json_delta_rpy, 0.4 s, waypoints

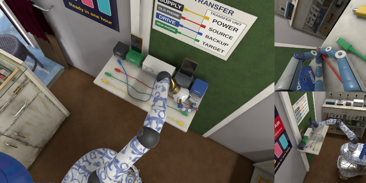R 626 -249 12, -2 -81 -58, 1 58 -81, 5, tips 0 -7 143, 12 1 144, -12 1 144. Base. Camera 127 -157 1089, 37 19 -91, 48 -88 1

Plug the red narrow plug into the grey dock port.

{"arm": {"position": {"x": 0.6, "y": 0.5, "z": 21.2}, "rotation": {"roll": 1.1, "pitch": 0.0, "yaw": 1.5}, "grip": 0.00, "thumb": {"thumb_x": 0.0, "thumb_y": 2.1, "thumb_z": -1.1}, "index": {"index_x": -12.0, "index_y": -0.9, "index_z": -5.8}, "middle": {"middle_x": 12.3, "middle_y": -0.9, "middle_z": -5.8}}, "base": {"forward": 0.1, "left": 0.1, "turn_left": 0.0}}
